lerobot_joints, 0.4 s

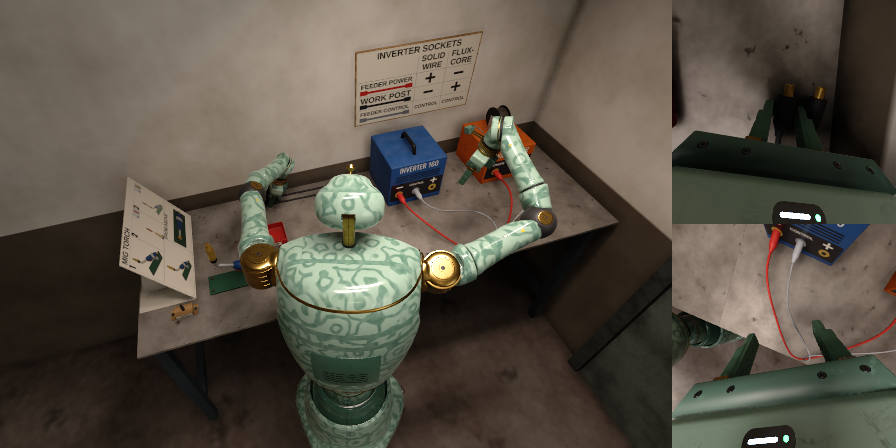R joints 124 67 -86 89 -116 127 -74, 505 -385 1129, 15 25 -96, 83 -55 -1, 76. L joints 100 22 -119 42 -117 98 -88, 643 360 837, -8 37 -93, 98 18 -1, 30. Torso joints 259. Base. Camera -541 -29 2020, 67 6 -74, 6 -100 -3
{"right_j1.pos": 124.5, "right_j2.pos": 66.7, "right_j3.pos": -85.7, "right_j4.pos": 88.6, "right_j5.pos": -116.0, "right_j6.pos": 126.7, "right_j7.pos": -73.8, "right_grip.pos": 69, "left_j1.pos": 100.2, "left_j2.pos": 21.8, "left_j3.pos": -119.5, "left_j4.pos": 41.9, "left_j5.pos": -116.9, "left_j6.pos": 97.7, "left_j7.pos": -88.4, "left_grip.pos": 27, "t1.pos": 258.9, "forward.pos": 0.0, "left.pos": 0.0, "turn_left.pos": 0.0}

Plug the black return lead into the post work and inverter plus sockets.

{"right_j1.pos": 124.5, "right_j2.pos": 66.7, "right_j3.pos": -85.7, "right_j4.pos": 88.6, "right_j5.pos": -116.0, "right_j6.pos": 126.7, "right_j7.pos": -73.8, "right_grip.pos": 69, "left_j1.pos": 100.0, "left_j2.pos": 21.6, "left_j3.pos": -119.4, "left_j4.pos": 41.6, "left_j5.pos": -116.9, "left_j6.pos": 97.5, "left_j7.pos": -88.4, "left_grip.pos": 27, "t1.pos": 258.9, "forward.pos": 0.0, "left.pos": 0.2, "turn_left.pos": 0.0}
